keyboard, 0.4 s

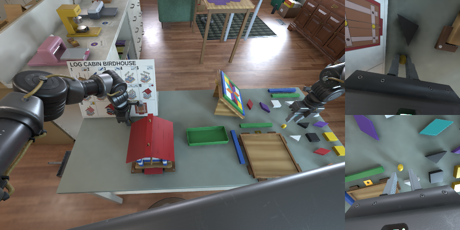R 605 621 423, 0 100 0, 100 0 -1, 31. L -237 676 445, 0 100 0, -1 0 -100, 18. Base. Head -12 54. Camera 691, 0 81 59, 100 0 0

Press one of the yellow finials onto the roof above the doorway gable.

L> d7 r73 s11 x8
